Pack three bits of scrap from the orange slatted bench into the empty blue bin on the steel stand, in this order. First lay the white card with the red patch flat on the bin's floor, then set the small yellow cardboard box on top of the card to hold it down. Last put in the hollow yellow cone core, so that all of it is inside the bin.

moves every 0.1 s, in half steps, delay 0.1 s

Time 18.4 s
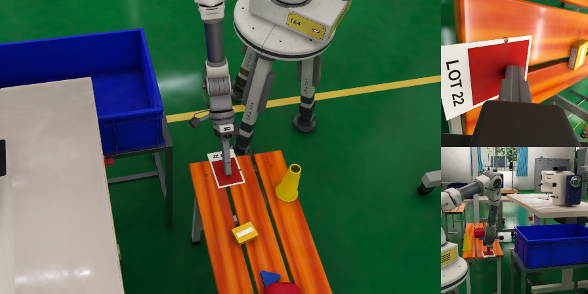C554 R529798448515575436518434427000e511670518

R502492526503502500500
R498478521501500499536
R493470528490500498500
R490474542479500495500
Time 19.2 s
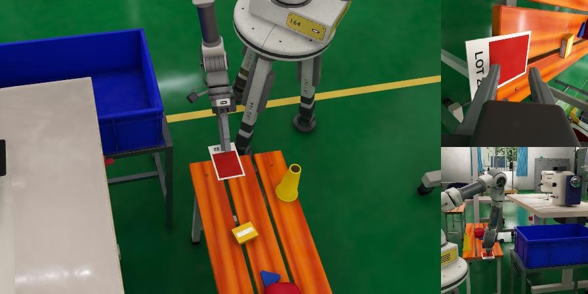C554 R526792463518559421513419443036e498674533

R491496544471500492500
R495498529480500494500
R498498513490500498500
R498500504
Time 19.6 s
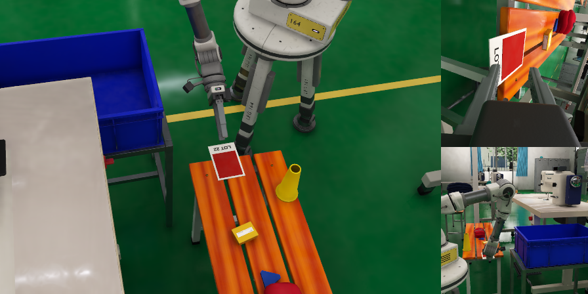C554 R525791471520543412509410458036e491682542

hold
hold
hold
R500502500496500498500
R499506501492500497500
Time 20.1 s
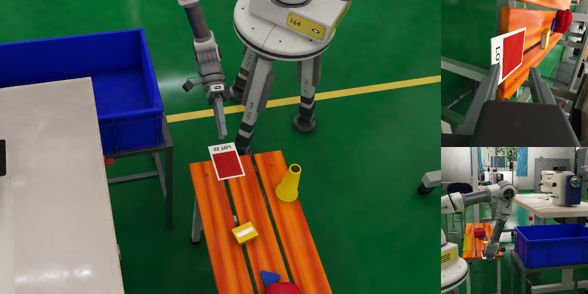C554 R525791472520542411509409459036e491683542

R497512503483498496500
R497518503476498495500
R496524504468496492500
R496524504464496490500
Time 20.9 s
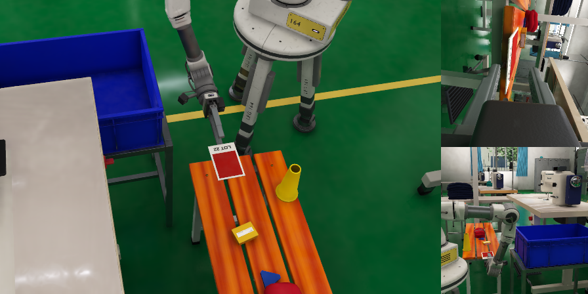C554 R523798473525508404502400492036e486712549

R507504469
R510502466497500500464
R508500471
R506502480
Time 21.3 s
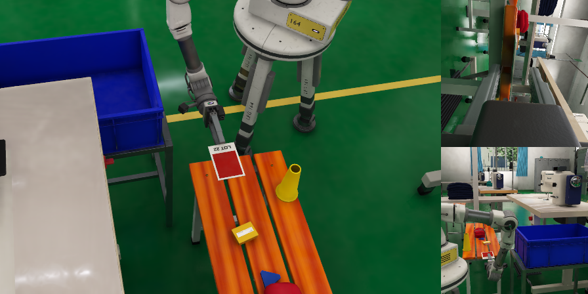C554 R525800467526500404500400500028e488719547

R502500490
hold
hold
R500496500
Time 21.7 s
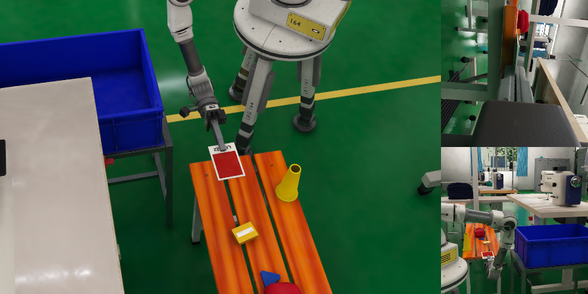C554 R525800465526500403500400500000e488719546

R500482500
R500464497
R505446485
R508438468
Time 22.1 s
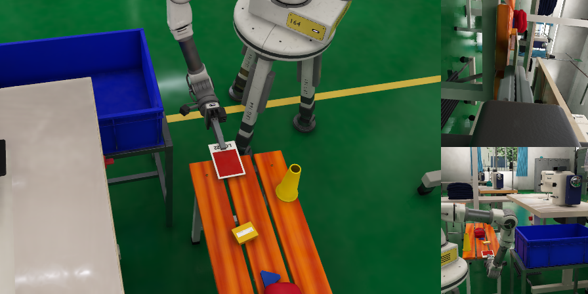C554 R525795464526500403500400500000e487713546

R511448462e500464492
R508468468e502480493
R505486482
R502494493
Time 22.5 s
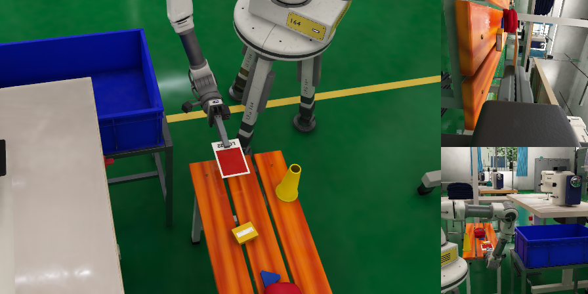C554 R527786458526500403500400500000e488707544

hold
hold
hold
R496492501501504499500
R490478501504508496500
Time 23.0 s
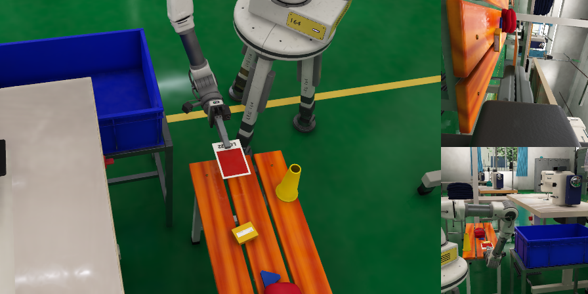C554 R527786458526500403500400500000e488707544

R481456503509516495500
R473436506513522491500
R466418510517528489500
R460406510519530488500
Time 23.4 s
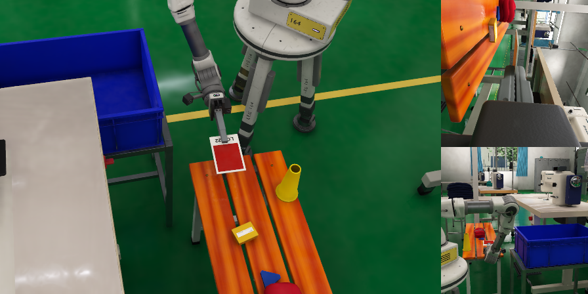C554 R523776459514506401495400493000e486693549

R458402511522532488500
R458402511520534487500
R457402512520534487500
R456402514520534487500
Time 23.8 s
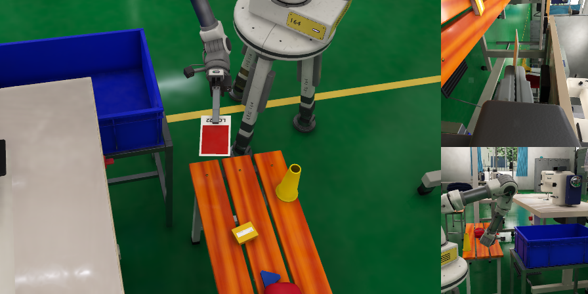C554 R515757461493520402484403481000e493666554

R453404516522534488500e588350531
R453406516522534488500e608356534
R448408518522534488500e625364535
R447410519522534488500e636378533
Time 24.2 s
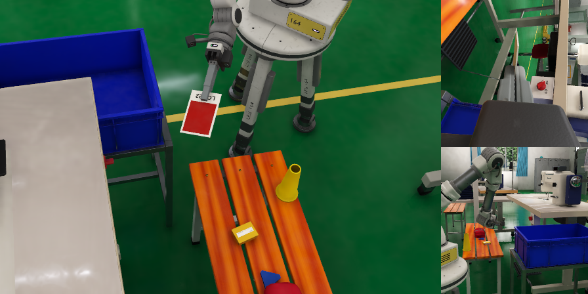C554 R506738464474536410470409472000e513637560

R440420523522534488500e635402528
R432432527520536487500e624426522
R424450529520536487500e600452511
R417462533522534488500e575468499
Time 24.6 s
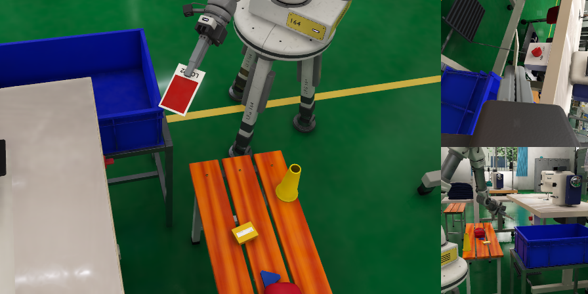C554 R494723469458551425455416469000e537621565

R408478536522534488500e552482485
R405488539520534490500
R422498531516526491500
R442500523513518493500
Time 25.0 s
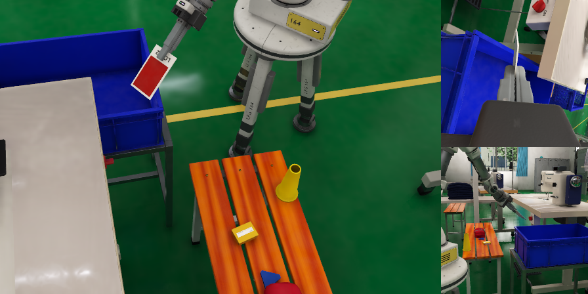C554 R476719476448564444442425469000e545618561

R454504521510516493500
R457504518509514495500
R455504519509514495500
R455504519510514496500
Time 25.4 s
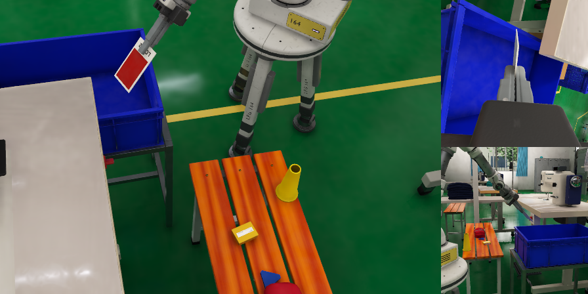C554 R466719480446570453435430470000e549619552

R454504518510514496500
R452504519509516498500
R451504521509516495500
R444508522512518495500
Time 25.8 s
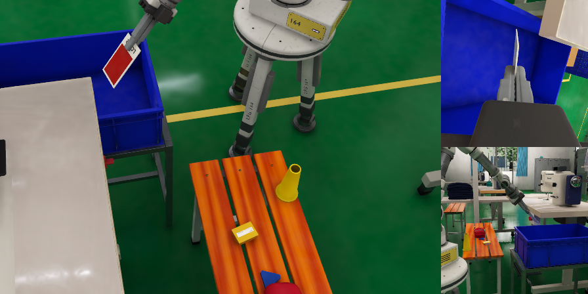C554 R458720483444574463430434473000e553623540

R425518525513522493500
R416534523513522493500e474562410
R413546520513520493500e457570418
R419558512512516495500e446572433
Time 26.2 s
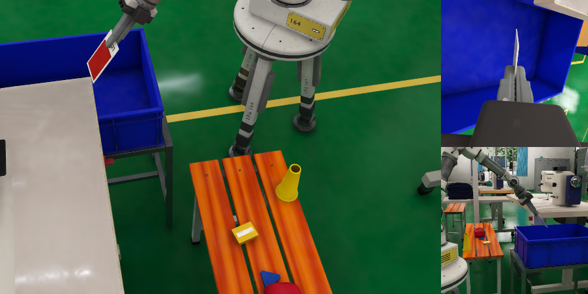C554 R443724488444580477424440478000e549634523

R425570507507512496500e436572448
R431584499504508499500
R435594492
R440598488
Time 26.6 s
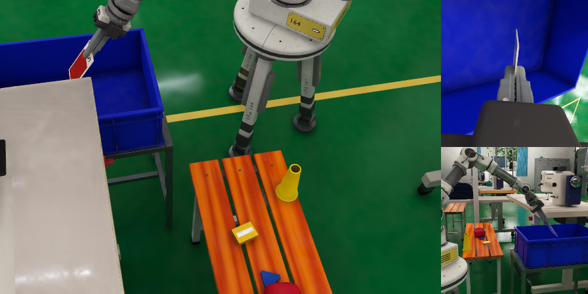C554 R428739488444582486420443480000e535649514

R442598488
R454590488
R468574492
R485552495
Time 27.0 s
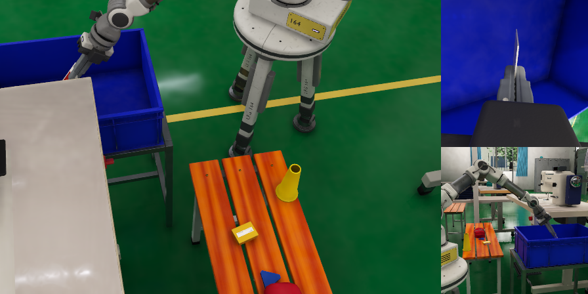C554 R418758486444582486420443480000e523662512

R494534497
R499516499
hold
hold
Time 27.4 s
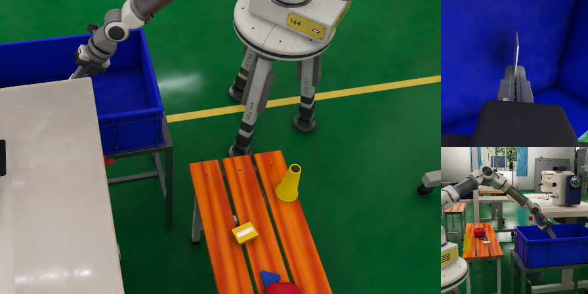C554 R416764486444582486421442480000e521665512

hold
R500500500500500500540
hold
hold
hold
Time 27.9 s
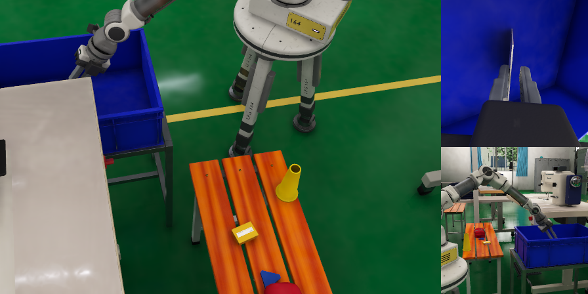C554 R416764486444582486421442480027e521665512

hold
hold
R501502501500500500532
R503506500
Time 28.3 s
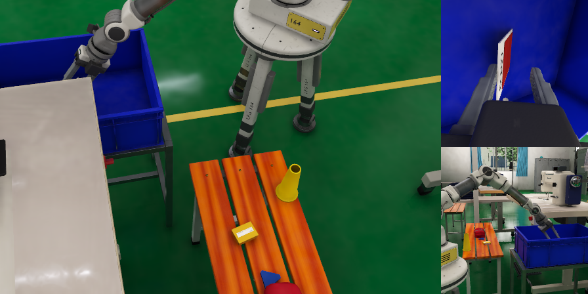C554 R416764486444582486421442480040e521665512

R504514502
R506526500
R510536502
R510544502
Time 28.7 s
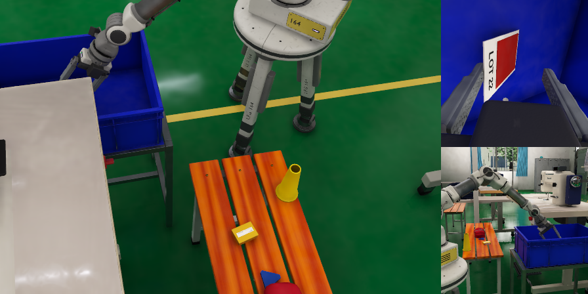C554 R418768486444582486421442480072e520665512

R514544503
R520540506
R529528505
R535514509
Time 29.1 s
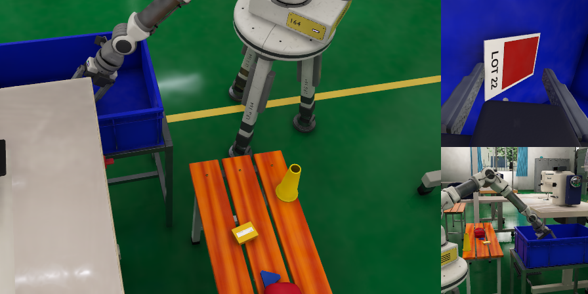C554 R421776487444582486421442480072e518668513

R535504509
R527500508
R515502505
R506500503
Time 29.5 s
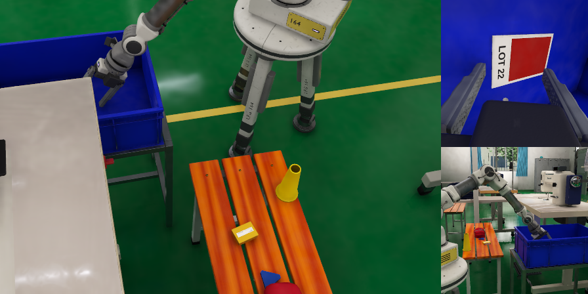C554 R427777488444582486421442481072e519663515

hold
R501500499
hold
R501498499
R506490500499502499500
R513476499497504497500
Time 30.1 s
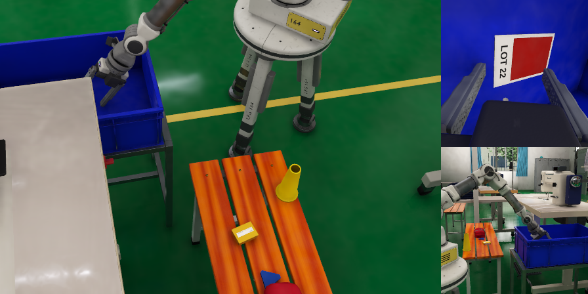C554 R428777488444582486420443481072e520663515

R523454498493510495500
R536432497490514495500e557452491
R547412495487518495500e578442488
R554402494486520494500e590442488
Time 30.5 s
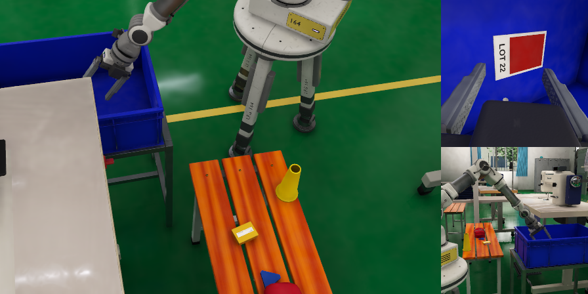C554 R434764488445583485418444491072e529654513

R559402487486520494500e595448488
R563412480486520494500e595460488
R566428469486522494500e595472486
R568440462485522492490e593484483
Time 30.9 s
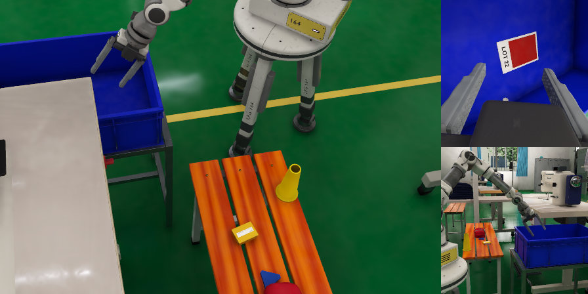C554 R446747484447583484415447509072e548645512

R574454451485520492500
R577464442486520494500
R581480431486522494500
R584490423486522494500
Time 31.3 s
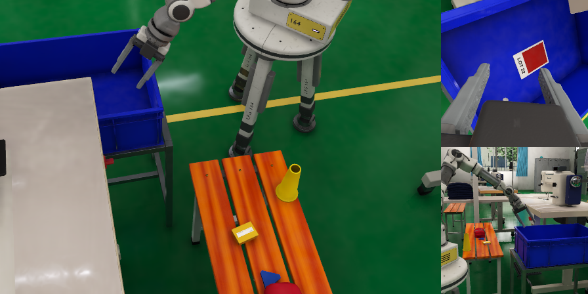C554 R462739473448584483416453526062e566645507

R585500419485522492500e585538471
R587506417485520492500e582544471
R586514416485520495500
R583520419485520495500
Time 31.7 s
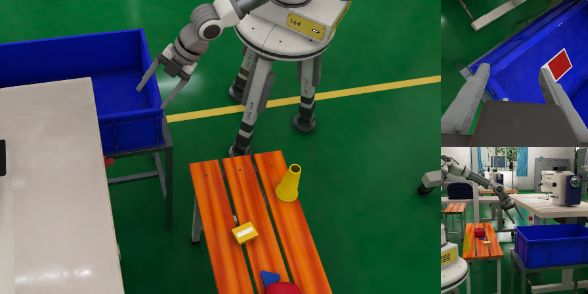C554 R479740456449584482419460543062e582653502

R581528420483522494500
R581534423485522492500
R581544423485520492500e555564480
R578550423485520492500
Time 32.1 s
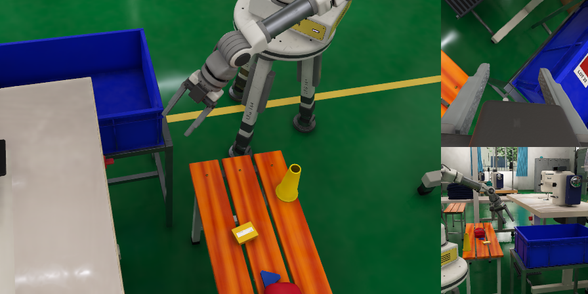C554 R493745442450585481424468556062e591661499

R575556425483520494500
R575562428483522494500
R575564428485522492500
R575564428486520494500e527578488
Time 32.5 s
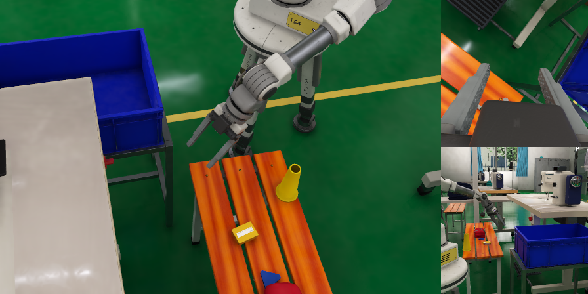C554 R510758426451585479433479571062e601679494

R575564428486520494500e524582491
R577564427483520494500e517586489
R572562428483520494500
R574564427483520494500
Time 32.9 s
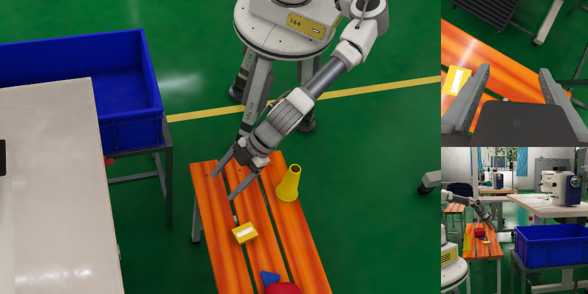C554 R525771411451584477443490582062e605695492

R569564431483520494500
R564568436486518494500
R544574457490512495500
R521574478494506497500
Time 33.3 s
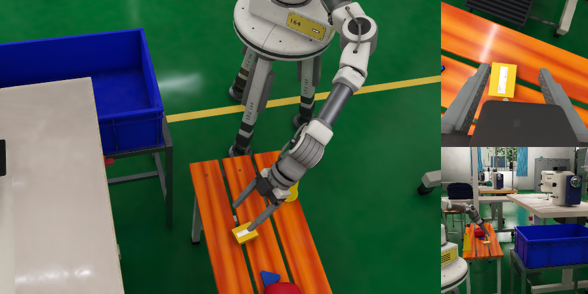C554 R537784399451584476453498588062e601710491

R507550493
hold
hold
hold
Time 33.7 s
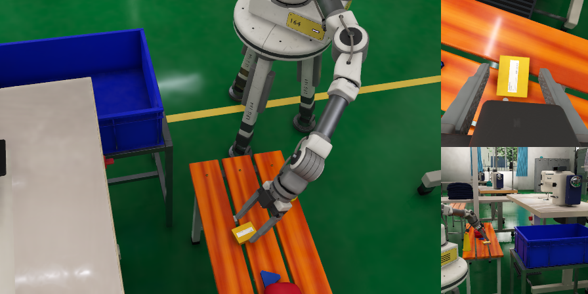C554 R538791398452584475454500589062e599714490

hold
R500506500500500500497
R500514500500500500496
R500528500
R500536500500500500497
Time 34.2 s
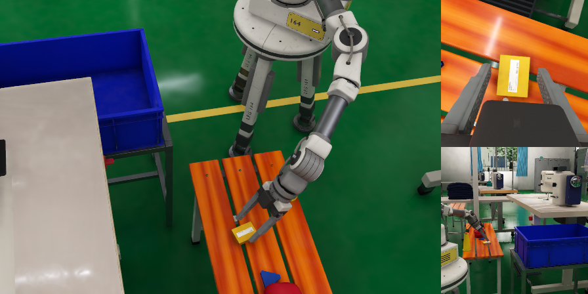C554 R538793398452584475454500589058e598715490

R500536500
R499526501500500500497
R500512500
R500506500500500500497
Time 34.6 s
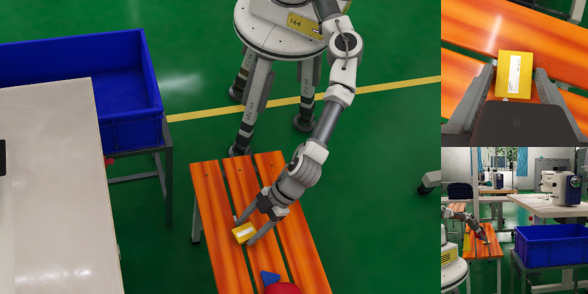C554 R538798398452584475454500589052e597719490

hold
R499500501500500500497
hold
R500500500500498500497
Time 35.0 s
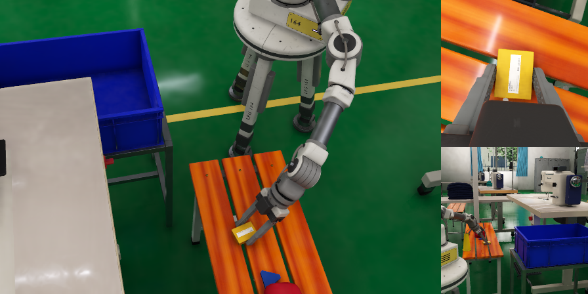C554 R538799398452584475454500589046e597719490

hold
R500500500500500500497
hold
R500498500e503506503
R500482500500500500496
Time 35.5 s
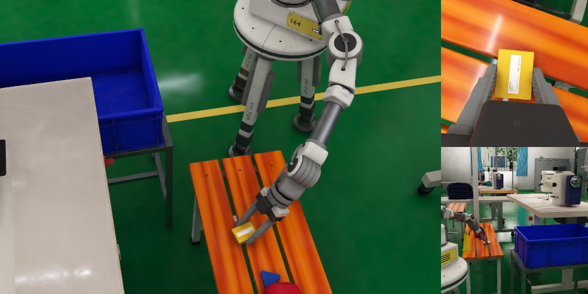C554 R538799398452584475454500589042e597719491

R500462500500500500509
R501444499
R500444500
R500460500
